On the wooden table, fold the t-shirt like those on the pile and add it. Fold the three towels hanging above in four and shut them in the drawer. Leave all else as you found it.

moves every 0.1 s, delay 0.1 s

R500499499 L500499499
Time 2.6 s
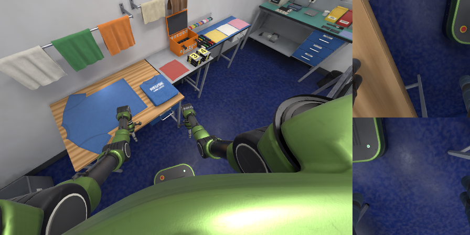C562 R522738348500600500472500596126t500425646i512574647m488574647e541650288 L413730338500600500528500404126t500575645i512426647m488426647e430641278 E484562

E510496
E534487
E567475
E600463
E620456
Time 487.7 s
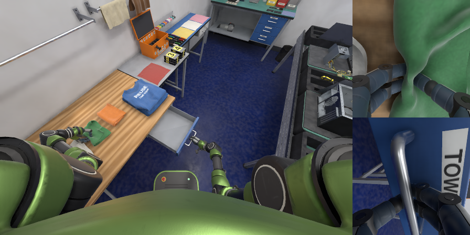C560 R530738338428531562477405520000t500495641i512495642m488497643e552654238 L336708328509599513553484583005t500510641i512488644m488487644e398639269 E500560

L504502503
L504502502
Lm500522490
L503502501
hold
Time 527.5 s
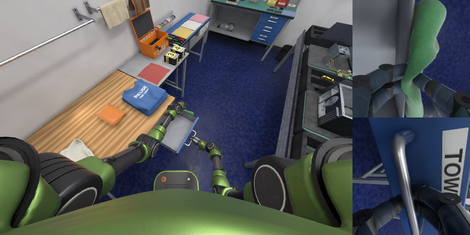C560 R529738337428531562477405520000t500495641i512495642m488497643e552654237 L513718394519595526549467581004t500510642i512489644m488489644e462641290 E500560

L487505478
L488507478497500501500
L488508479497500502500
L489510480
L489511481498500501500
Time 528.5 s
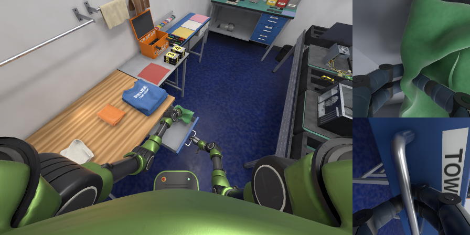C560 R529738337428531562477405520000t500495641i512495642m488497643e552654237 L504726379516597520550475583004t500510642i512488644m488489644e456648278 E500560

hold
hold
hold
hold
hold
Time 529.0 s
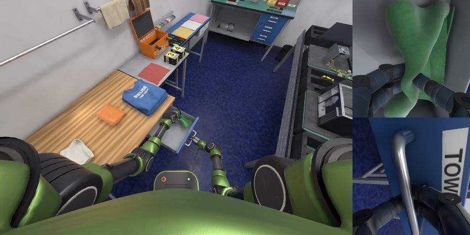C560 R529738337428531562477405520000t500495641i512495642m488497643e552654237 L503727378515597519550476583004t500510642i512488644m488489644e456649276 E500560

hold
L500500499
L500500500
hold
hold
hold
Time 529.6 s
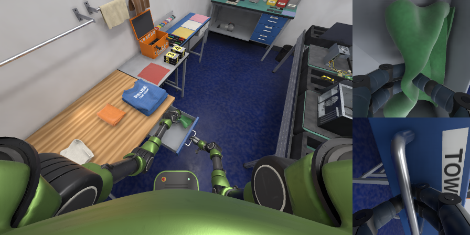C560 R529738337428531562477405520000t500495641i512495642m488497643e552654237 L503728378515597519550476583004t500510642i512488644m488489644e456648277 E500560

L499501496
L496504492499500500500
L493507487498500501500
L490509483
L489510480497500502500
L488510479497500502500
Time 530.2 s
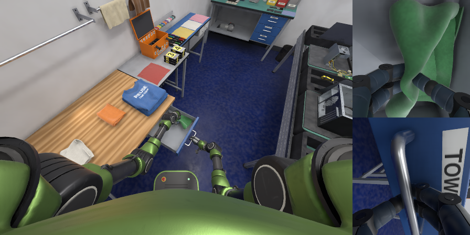C560 R529738337428531562477405520000t500495641i512495642m488497643e552654237 L501730375514597517550478584004t500510642i512488644m488489644e455649275 E500560

L487509478497500502500
L486508477497500502500
L486507476496500503500
L486506477495500503500
L486505477493500503500
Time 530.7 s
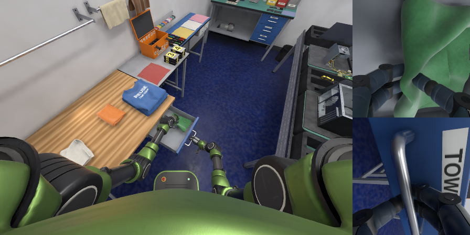C560 R529738337428531562477405520000t500495641i512495642m488497643e552654237 L496733367512598513550482585004t500510642i512488644m488489644e452651268 E500560

L486504477493500503500
L486504476493500503500
L486504476493500504500
L486502476493500504500
L486502476492500504500
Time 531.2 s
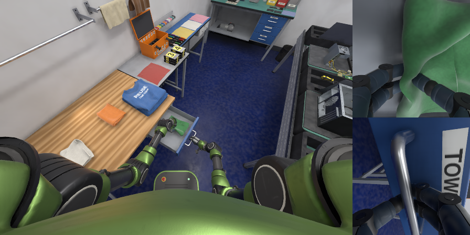C560 R529738337428531562477405520000t500495641i512495642m488497643e552654237 L491735358508600505551492586004t500509641i512488645m488489644e450653263 E500560

L486501476491500504500
L486500477491500505500
L486499477490500506500
L487499477489500507500i500522489
L487499477488500507500
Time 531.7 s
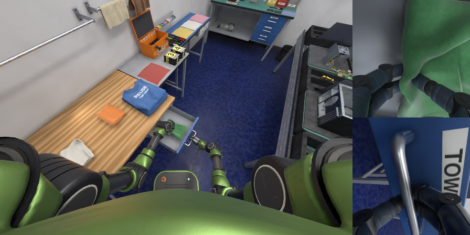C560 R529738337428531562477405520000t500495641i512495642m488497643e552654237 L486736349502600494551504586004t500509641i512488645m488489645e448653259 E500560

L487499478488500507500
L488500479488500508500
L488500480488500508500
L489499481488500508500i500523489
L489499481487500507500
